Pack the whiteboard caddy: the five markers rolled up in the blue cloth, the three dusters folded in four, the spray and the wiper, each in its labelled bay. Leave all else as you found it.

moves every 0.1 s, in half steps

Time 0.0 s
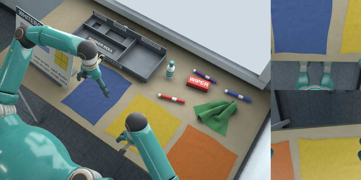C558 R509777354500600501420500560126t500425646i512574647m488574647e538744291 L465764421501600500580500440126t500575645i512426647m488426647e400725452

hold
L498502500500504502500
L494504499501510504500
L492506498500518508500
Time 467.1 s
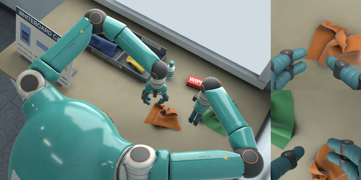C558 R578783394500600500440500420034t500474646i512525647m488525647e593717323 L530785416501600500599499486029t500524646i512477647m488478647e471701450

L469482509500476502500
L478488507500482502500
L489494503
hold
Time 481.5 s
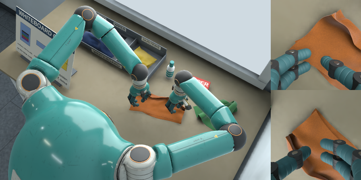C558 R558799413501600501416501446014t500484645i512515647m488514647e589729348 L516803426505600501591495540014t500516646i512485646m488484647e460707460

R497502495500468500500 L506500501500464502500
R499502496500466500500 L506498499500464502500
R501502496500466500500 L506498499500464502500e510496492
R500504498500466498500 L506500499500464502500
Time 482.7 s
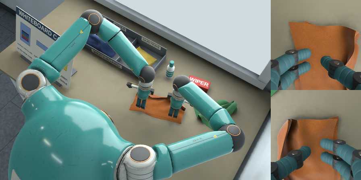C558 R557806413501600502469502405014t500484645i512515647m488514647e589731348 L521806426500600502532498595014t500516646i512485646m488484647e466708456

R501518502 L502518500
R500516502 L500516500500498498500
R500514502 L500518500
R500510502 L500514500
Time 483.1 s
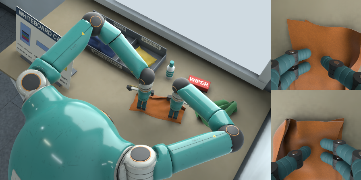C558 R557810414501600503471503404014t500484645i512515647m488514647e589733349 L521810426501600502529497596014t500516646i512485646m488484647e467711456

R500508500 L500510500
hold
Rm500501500
hold
Li500499501
Rt500495500i500506500m500506500 Lt500505500i500495501m500495501
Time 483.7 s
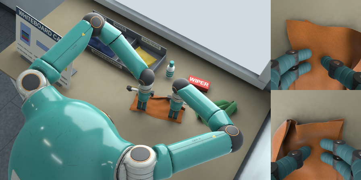C558 R557811414501600503471503404014t500484645i512514646m488514646e589734349 L521811426501600502529497596014t500516646i512485646m488485646e467711456

R500504498500502500500t500485500i500516500m500517500 L500506502500502502500t500515500i500484501m500485501
R501504496500504500500t500474500i500528500m500528500 L501506502500506502500t500526499i500473500m500473500
R501504494498506500500t500471499i500537498m500537498 L501504502500506500500t500534497i500462498m500462498
R499504494498506500500t500471499i500543496m500543496 L500506500500506500500t500535496i500455495m500455495
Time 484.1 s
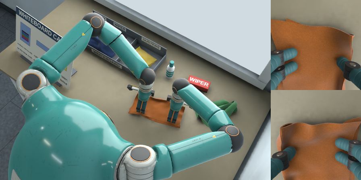C558 R557811413501600502468502405068t500457645i512543646m488543645e589734349 L521811427501600502532498595071t500546644i512458646m488458646e467712457

R499504494500506500500t500476499i500545492m500545492 L500506500502506500500t500526499i500454492m500454492
R499504494500506500500t500477499i500536491m500536492 L501504502502506500500t500513501i500464491m500464491
R501502494500506500500t500483499i500507500m500505501 L503502503500506500500t500502502i500481495m500477493
R499500496500506500500t500490499i500487506m500486506 L503500503500506500500i500510505m500507504e503494497
